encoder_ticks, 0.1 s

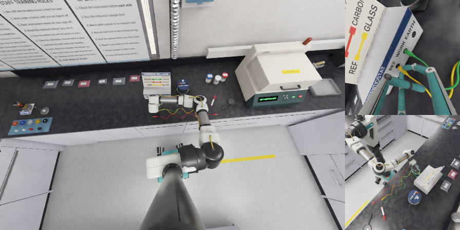R joints 68 14 -90 89 -154 83 93, 634 52 49, 66 -9 -74, -72 17 -67, 36, tips 0 54 155, 9 0 197, -10 2 197. Torso joints 458. Base. Camera 34 -13 1107, 36 -5 -93, -16 -99 0
2824,2205,1026,3064,296,2987,3106,36,0,54,155,9,0,197,-10,2,197,458,0,0,2048

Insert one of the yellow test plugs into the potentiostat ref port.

2826,2206,1029,3057,297,2981,3101,38,0,54,154,-11,-3,189,10,-3,189,458,0,0,2048
